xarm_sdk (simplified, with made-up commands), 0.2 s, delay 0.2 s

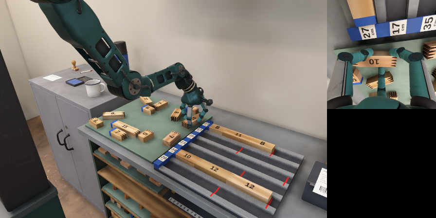R 567 -23 38, 0 0 -100, -80 60 1, 47, tips 0 -31 152, 26 15 151, -29 17 152. Base. Camera -181 -561 579, 64 61 -46, 67 -74 -5
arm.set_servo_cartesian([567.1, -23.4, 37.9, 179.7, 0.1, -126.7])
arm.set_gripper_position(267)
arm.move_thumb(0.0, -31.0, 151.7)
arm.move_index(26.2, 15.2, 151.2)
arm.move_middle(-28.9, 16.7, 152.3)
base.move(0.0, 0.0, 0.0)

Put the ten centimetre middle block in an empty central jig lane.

arm.set_servo_cartesian([566.7, -36.6, 73.3, 179.6, 0.0, -129.7])
arm.set_gripper_position(168)
arm.move_thumb(0.0, -25.1, 149.5)
arm.move_index(18.6, 10.5, 148.3)
arm.move_middle(-17.2, 9.9, 147.9)
base.move(-0.1, 0.0, 0.0)
